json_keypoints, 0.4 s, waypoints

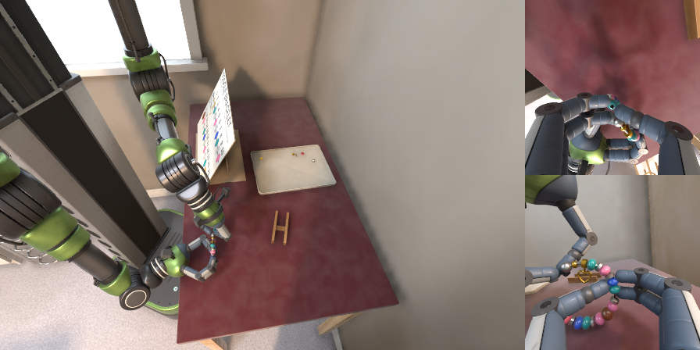R 433 -100 64, 91 38 15, 39 -92 -5, 6, tips 0 -11 129, 12 12 131, -12 11 130. L 398 -43 81, 0 3 -100, 96 -29 -1, 3, tips 0 11 129, 12 -11 132, -12 -8 130. Base. Camera 625 -303 732, -20 61 -77, 94 35 2
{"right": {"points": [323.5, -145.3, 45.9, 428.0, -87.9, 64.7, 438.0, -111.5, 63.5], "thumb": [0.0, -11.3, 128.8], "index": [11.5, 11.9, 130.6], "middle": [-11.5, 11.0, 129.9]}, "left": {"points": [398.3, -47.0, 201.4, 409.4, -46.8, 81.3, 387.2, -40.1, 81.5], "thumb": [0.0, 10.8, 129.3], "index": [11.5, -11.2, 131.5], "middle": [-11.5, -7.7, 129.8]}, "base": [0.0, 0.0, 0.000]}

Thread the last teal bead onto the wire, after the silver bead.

{"right": {"points": [323.2, -145.3, 45.8, 428.8, -90.5, 64.6, 436.6, -108.9, 63.6], "thumb": [0.0, -7.8, 127.3], "index": [11.5, 7.7, 128.8], "middle": [-11.5, 9.3, 128.5]}, "left": {"points": [401.9, -43.4, 200.5, 411.6, -42.7, 80.4, 392.4, -37.0, 80.6], "thumb": [0.0, 9.2, 128.8], "index": [11.5, -6.5, 129.8], "middle": [-11.5, -7.8, 129.8]}, "base": [0.0, 0.1, 0.000]}
